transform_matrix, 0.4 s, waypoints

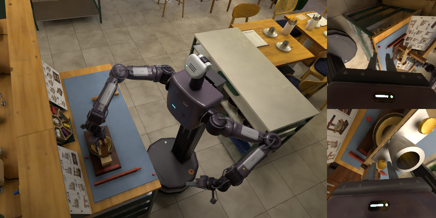R 584 -155 201, -10 17 -98, -85 -53 0, 32. L 311 351 209, 42 -58 -69, 64 -35 68, 23. Base. Camera 848 503 1490, -46 -41 -79, -77 62 13
right matrix: 0.522 -0.846 -0.104 0.584 -0.829 -0.533 0.172 -0.155 -0.201 -0.003 -0.980 0.201; gripper: 0.032
left matrix: 0.637 0.644 0.423 0.311 0.735 -0.345 -0.583 0.351 -0.230 0.683 -0.694 0.209; gripper: 0.023
base: 0.000 0.000 0.000

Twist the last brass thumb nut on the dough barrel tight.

right matrix: -0.079 -0.997 0.017 0.583 -0.977 0.081 0.196 -0.156 -0.197 -0.001 -0.980 0.201; gripper: 0.016
left matrix: 0.644 0.642 0.417 0.311 0.731 -0.354 -0.583 0.350 -0.226 0.680 -0.697 0.210
